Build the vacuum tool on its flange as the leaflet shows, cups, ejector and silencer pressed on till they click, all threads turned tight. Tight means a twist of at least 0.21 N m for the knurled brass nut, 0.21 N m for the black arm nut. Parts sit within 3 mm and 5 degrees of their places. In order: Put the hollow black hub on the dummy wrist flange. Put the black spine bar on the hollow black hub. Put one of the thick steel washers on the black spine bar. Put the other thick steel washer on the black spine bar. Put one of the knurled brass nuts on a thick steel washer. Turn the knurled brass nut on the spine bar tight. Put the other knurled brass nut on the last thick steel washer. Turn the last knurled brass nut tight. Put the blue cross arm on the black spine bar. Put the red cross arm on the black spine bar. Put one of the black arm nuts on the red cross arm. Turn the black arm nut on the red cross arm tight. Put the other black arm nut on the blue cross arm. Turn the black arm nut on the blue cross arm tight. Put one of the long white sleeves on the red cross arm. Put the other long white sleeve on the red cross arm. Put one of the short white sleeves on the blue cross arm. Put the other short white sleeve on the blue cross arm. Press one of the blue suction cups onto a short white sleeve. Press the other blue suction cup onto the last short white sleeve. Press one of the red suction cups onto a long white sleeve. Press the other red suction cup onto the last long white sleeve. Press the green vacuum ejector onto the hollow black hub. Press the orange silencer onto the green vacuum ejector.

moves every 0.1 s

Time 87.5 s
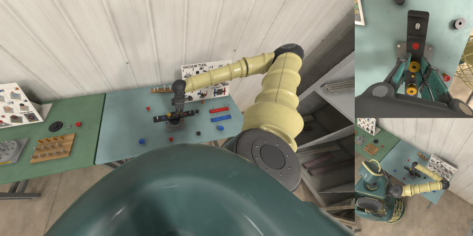C557 R502668369499600501491501400025e616572369 E467557

R500499499500551500500
R500499499500552500500
R500499499500553500500
R500499499500552500500
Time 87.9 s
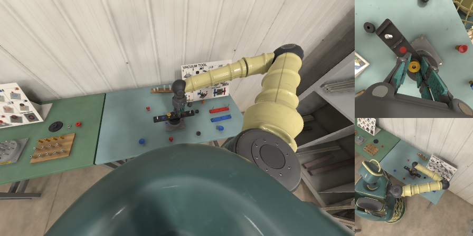C557 R502668369500600501423500436025e616573369 E467557

R500499499500552500500
R500499499500552500500
R500499499500552500500e506516494
R500499499500552500500
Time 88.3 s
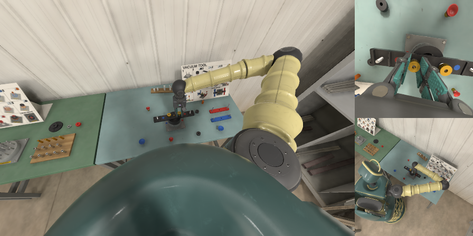C557 R503669369500600501400500504025e617576368 E467557

R500499499500555500500
R500499499500549500500
R500499499500528500500
R500499499500510500500
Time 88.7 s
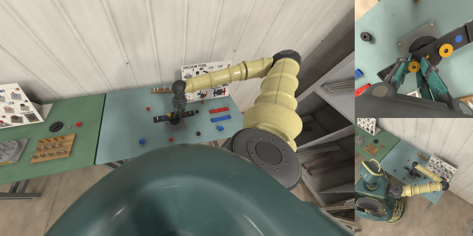C557 R503669369500600500418500557025e618578367 E467557

hold
hold
R500499499500503500500
R500499499500506500500e503505498
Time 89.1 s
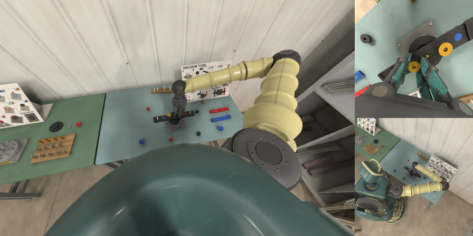C557 R503669369500600500421500561025e618578367 E467557

R500499499500505500500
hold
hold
R500499499500516500500
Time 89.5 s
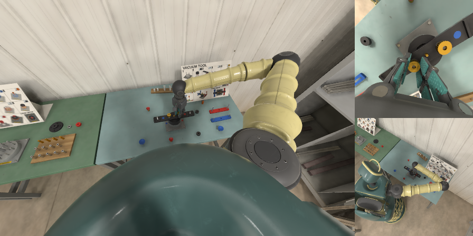C557 R503670369500600500424500566025e618580367 E467557

R500499499500530500500
R500499499500522500500
R500499499500508500500
hold
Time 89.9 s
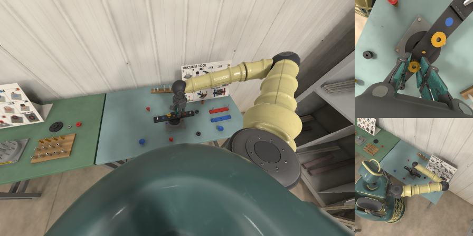C557 R503670369500600500444500583025e618580367 E467557

hold
R500499499500504500500
R500499499500507500500
R500499499500505500500
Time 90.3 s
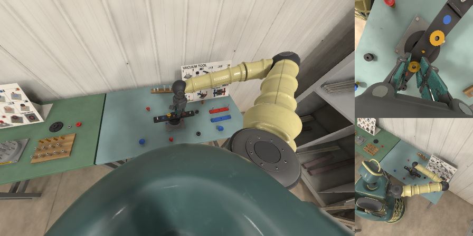C557 R503670369500600500449500586024e618580367 E467557

hold
hold
R500499499500500500511
hold
hold
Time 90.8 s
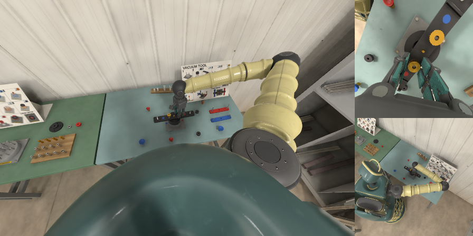C557 R503670369500600500450500587036e618580367 E467557

hold
R499499500500496500500
R499499500500478500500
R499500500500459500500
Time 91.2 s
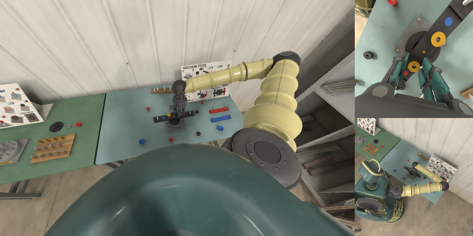C557 R503669369499600500439500579036e618579367 E467557

R500500499500450500500
R500499499500449500500e501498500
R500499499500448500500
R499500500500448500500
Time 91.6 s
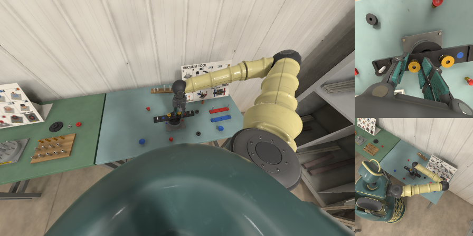C557 R503669369500600500403500525036e618578367 E467557

R499500500500449500500e501500500
R499500500500448500500
R500500499500448500500
R500499500500448500500
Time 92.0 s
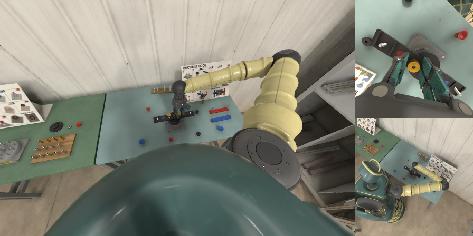C557 R502670369500600500418500442036e617577368 E467557

R500499500500448500500
R500499500500448500500e500498500
R500500499500448500500
R500500499500455500464
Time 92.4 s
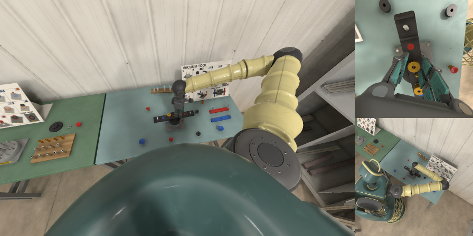C557 R503669369500600501473501404036e617575368 E467557

R499499500500474500500
hold
hold
R500499499500507500500
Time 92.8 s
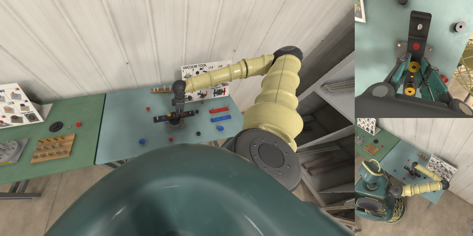C557 R503669369500600501505501400025e617575368 E467557

R500499499500526500500e501503499
R500499499500543500500
R500499499500551500500
R500499499500552500500
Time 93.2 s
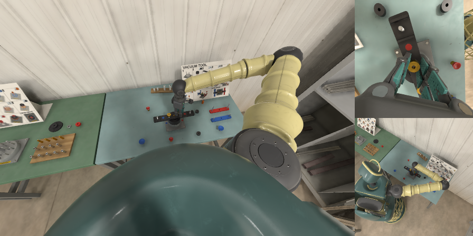C557 R503669369500600501453500412025e617575368 E467557

R500499500500552500500e502506498
R500499500500551500500
R500499500500542500500
R500499500500523500500
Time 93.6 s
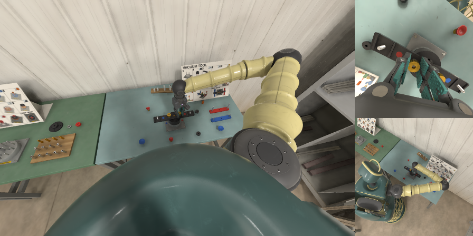C557 R502669369499600500407500463025e618577368 E467557

hold
hold
R500499499500504500500
R500499499500507500500
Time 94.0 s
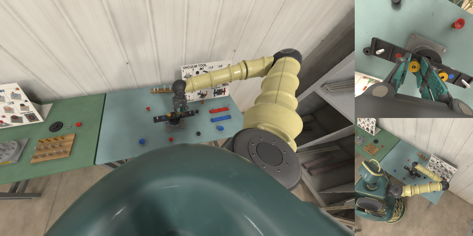C557 R502669369499600500404499470024e618577368 E467557

R500499499500506500500
hold
hold
R500499499500513500500
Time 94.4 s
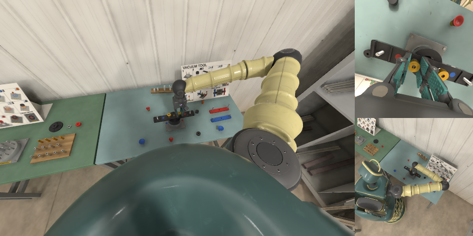C557 R502669369499600500403499475024e618577367 E467557

R500499499500523500516
R500499499500518500500
hold
hold
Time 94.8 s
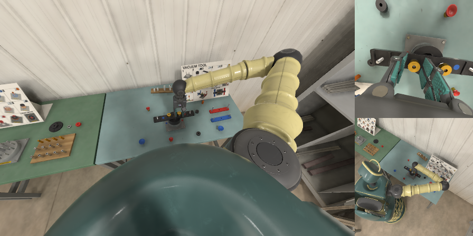C557 R503669369499600500400499496041e618577367 E467557

hold
R499496500
R500490500
R500483499
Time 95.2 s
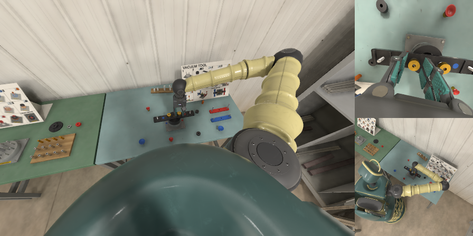C557 R503668369499600500400499496041e618576367 E467557

R499479499
R499482500
R499489500
R499495500e501502499
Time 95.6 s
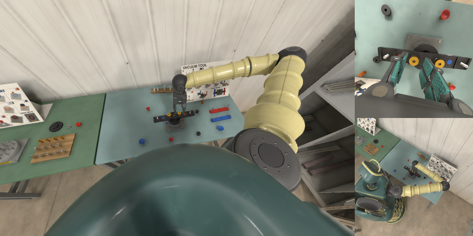C557 R503660369499600500400499496041e620574366 E467557

hold
hold
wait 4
R499499500
hold
